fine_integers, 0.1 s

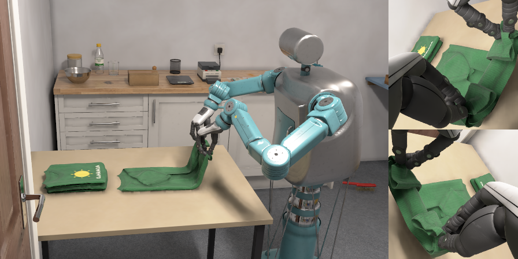R 483 -64 156, 0 0 -100, 89 45 0, 1, tips 15 36 125, 20 50 126, 4 52 125. L 484 67 155, -1 0 -100, -91 42 1, 0, tips 15 -36 124, 20 -50 125, 4 -48 125. Base. Camera 860 1657 856, -19 -92 -35, -98 18 5
48339,-6381,15565,-16486,-26690,-8,52,1532,3554,12496,2031,5031,12559,426,5181,12545,48394,6690,15502,16833,-26476,-61,0,1470,-3625,12448,2015,-4970,12535,440,-4830,12451,0,0,0

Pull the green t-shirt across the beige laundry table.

50792,-6457,17236,-16510,-26705,-21,0,1598,5249,11929,2022,4060,12179,455,4698,12307,50904,6697,17187,16844,-26493,-24,0,1664,-5114,11962,1962,-3935,12105,485,-4606,12280,17,-24,3
